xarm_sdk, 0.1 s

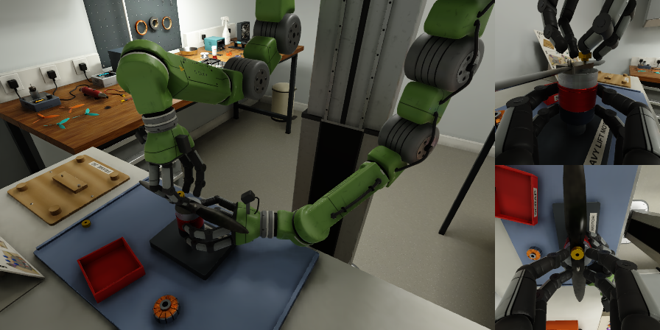R 470 -157 164, -1 20 -98, -100 -1 0, 24, tips 18 -20 147, 18 20 147, -18 16 146, -18 -16 146. L 466 -147 86, 51 -86 0, -86 -51 0, 49, tips 18 32 146, 18 -33 146, -18 -34 146, -18 33 146. Base. Camera 784 212 549, -69 -46 -56, -56 83 0
right.set_servo_cartesian([469.7, -156.6, 164.3, 179.8, 11.4, -89.4])
right.set_gripper_position(161)
right.move_thumb(18.2, -19.9, 146.7)
right.move_index(18.4, 20.0, 147.2)
right.move_middle(-18.4, 16.0, 145.6)
right.move_ring(-18.4, -16.0, 145.6)
left.set_servo_cartesian([465.7, -146.6, 86.0, 152.5, -89.9, -31.6])
left.set_gripper_position(330)
left.move_thumb(17.8, 32.0, 145.6)
left.move_index(18.4, -33.0, 146.0)
left.move_middle(-18.4, -33.8, 146.0)
left.move_ring(-18.4, 32.6, 146.1)
base.move(0.0, 0.0, 0.0)

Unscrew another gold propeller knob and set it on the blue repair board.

right.set_servo_cartesian([478.0, -158.2, 164.6, 179.7, 11.3, -118.2])
right.set_gripper_position(149)
right.move_thumb(18.2, -19.2, 147.2)
right.move_index(18.4, 19.0, 146.2)
right.move_middle(-18.4, 19.0, 146.1)
right.move_ring(-18.4, -18.4, 146.2)
left.set_servo_cartesian([465.4, -146.2, 85.8, 186.0, -89.9, -65.1])
left.set_gripper_position(232)
left.move_thumb(17.7, -1.1, 132.6)
left.move_index(20.4, 14.0, 126.0)
left.move_middle(-16.4, 14.2, 124.0)
left.move_ring(-16.4, -13.4, 126.1)
